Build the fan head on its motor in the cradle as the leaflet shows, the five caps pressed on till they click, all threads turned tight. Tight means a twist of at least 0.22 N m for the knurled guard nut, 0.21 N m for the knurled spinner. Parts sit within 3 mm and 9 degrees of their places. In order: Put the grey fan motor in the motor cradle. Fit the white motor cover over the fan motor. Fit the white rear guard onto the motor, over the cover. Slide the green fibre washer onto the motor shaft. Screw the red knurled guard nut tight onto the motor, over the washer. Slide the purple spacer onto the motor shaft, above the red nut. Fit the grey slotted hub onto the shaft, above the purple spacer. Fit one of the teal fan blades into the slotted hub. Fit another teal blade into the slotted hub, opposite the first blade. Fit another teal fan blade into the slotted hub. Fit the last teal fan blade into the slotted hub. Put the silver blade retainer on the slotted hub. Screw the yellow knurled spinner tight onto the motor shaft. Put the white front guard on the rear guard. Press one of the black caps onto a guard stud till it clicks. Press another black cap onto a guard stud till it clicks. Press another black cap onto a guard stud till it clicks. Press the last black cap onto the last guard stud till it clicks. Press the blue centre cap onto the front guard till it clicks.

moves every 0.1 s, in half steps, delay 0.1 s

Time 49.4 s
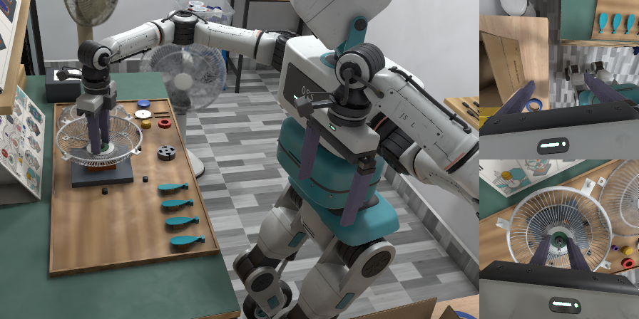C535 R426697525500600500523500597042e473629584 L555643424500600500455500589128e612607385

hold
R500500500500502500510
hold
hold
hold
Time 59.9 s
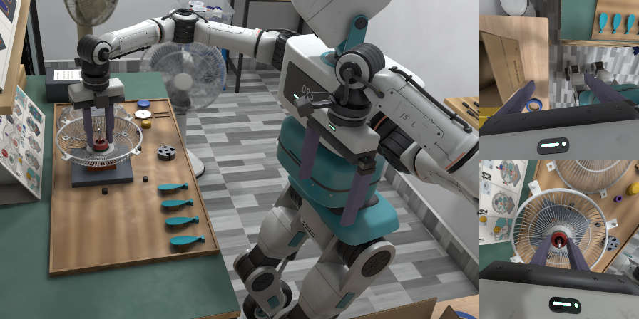C535 R426693525499600500594501533041e473628584 L555643424500600500455500589128e612606385

R500500500500610500500
R502500501500608500500
R502500501500608500500e502492501
R502500501500610500500
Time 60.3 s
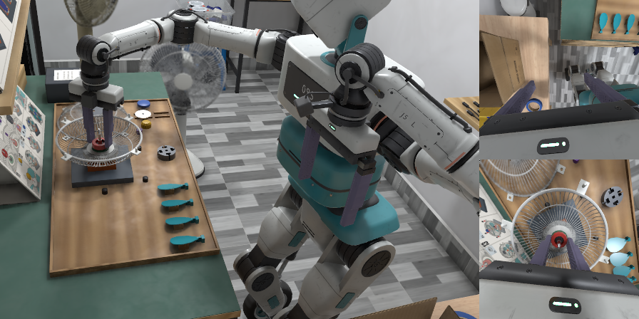C535 R426693525500600501588501453041e473627584 L555643424500600500455500589128e612607385

R502500501500610500500
R502500501500610500500
R502500501500610500500
R502500501500608500500
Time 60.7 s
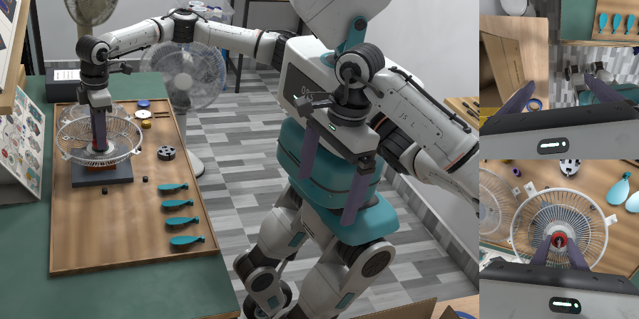C535 R426693525500600500515500401041e473627583 L555643424500600500455500589128e612607385

R502500501500608500500
R502500501500610500500
R503500499500610500500
R503500499500608500500e500492500
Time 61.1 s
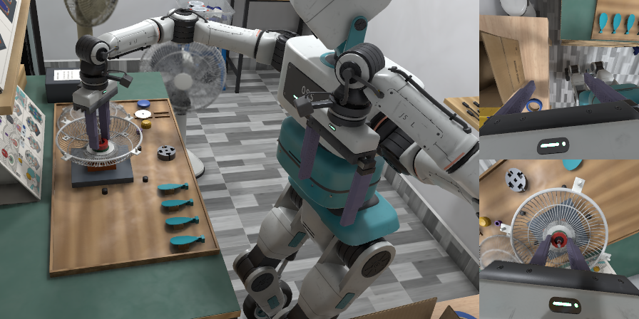C535 R426693526500600500438500421041e473628584 L555643424500600500455500589128e612607385

R503500499500608500500
R503500499500610500500
R503500499500610500500
R503500499500606500500
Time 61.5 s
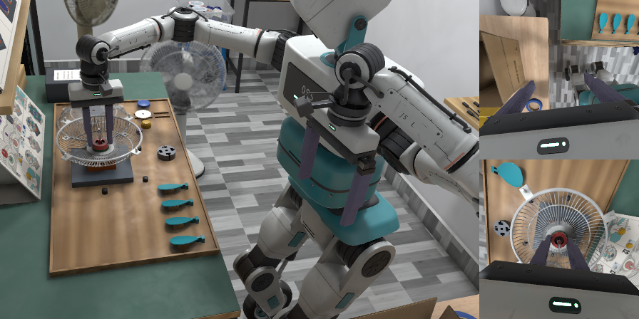C535 R426693526500600500402500481041e474627584 L555643424500600500455500589128e612607385

R501500498500586500500
R501500498500562500500
R501500498500534500500
hold
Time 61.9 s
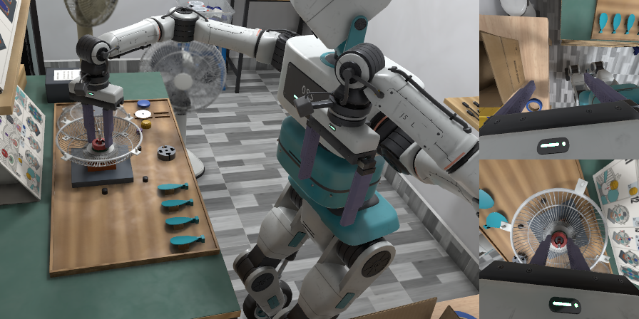C535 R426693526500600500408501539041e474627584 L555643424500600500455500589128e612607385

hold
R501500498500500500511
hold
hold
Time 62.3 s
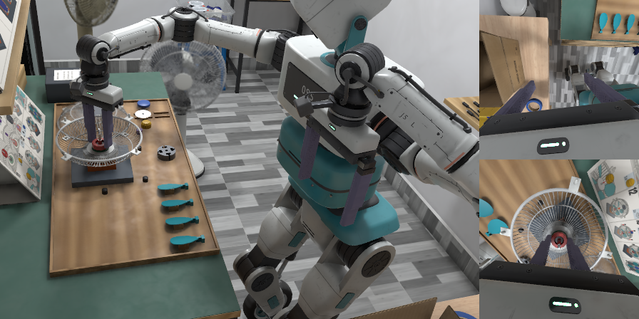C535 R426693526501600500408501540041e474627584 L555643424500600500455500589128e612607385

hold
hold
R499500502
R499500502500494500500
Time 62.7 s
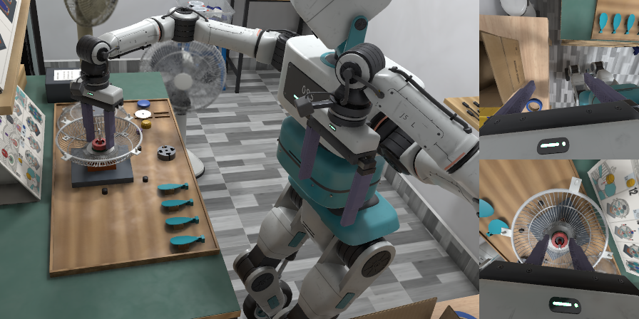C535 R426693525501600500408501540052e474627584 L555643424500600500455500589128e612607385

R500500500500476500500
R500500500500452500500
R500500500500422500500
R500500500500400500500
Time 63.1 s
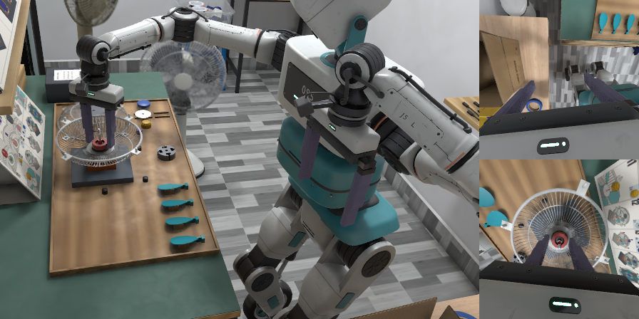C535 R426693525501600500401501515052e473627584 L555643424500600500455500589128e612607385

R500500500500392500500e502496501
R500500500500390500500
R500498500500388500500
R500500500500388500500
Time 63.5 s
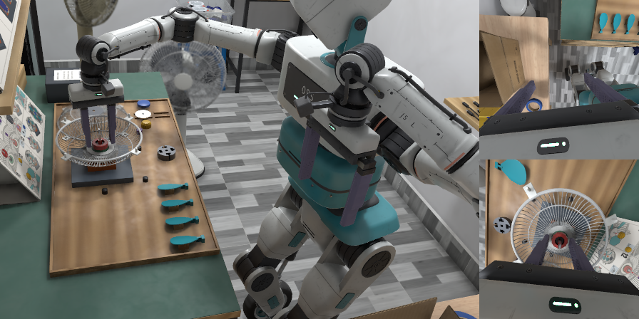C535 R426693525501600500421501438052e473627584 L555643424500600500455500589128e612607385

R500500500499388502500
R500500500500390500500
R499500502500390500500
R500500500500388500500
